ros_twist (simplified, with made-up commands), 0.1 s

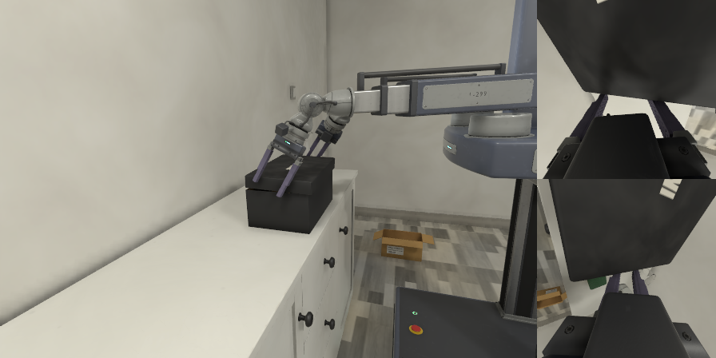R 591 83 158, 57 -26 -78, 82 17 54, 21. L 624 421 141, 45 23 -86, -89 10 -44, 70. Camera 303 1128 357, 40 -88 -25, -92 -40 -6

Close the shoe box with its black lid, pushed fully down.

right_twist: {linear: {x: -0.001, y: 0.019, z: 0.006}, angular: {x: 0.05, y: 0.03, z: -0.02}}
right_gripper: {position: 0.020}
left_twist: {linear: {x: 0.000, y: 0.000, z: 0.000}, angular: {x: 0.00, y: 0.00, z: 0.00}}
left_gripper: {position: 0.070}
